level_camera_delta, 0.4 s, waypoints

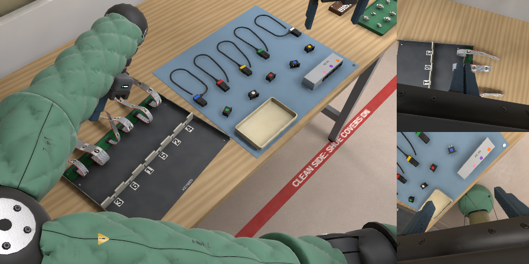R 330 579 744, 0 100 0, 99 0 16, 110. L -234 631 492, -43 80 -42, -69 1 72, 2. Camera 815, 0 82 58, 100 0 0

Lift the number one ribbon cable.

R500500500500500500500 L541503466495456521498
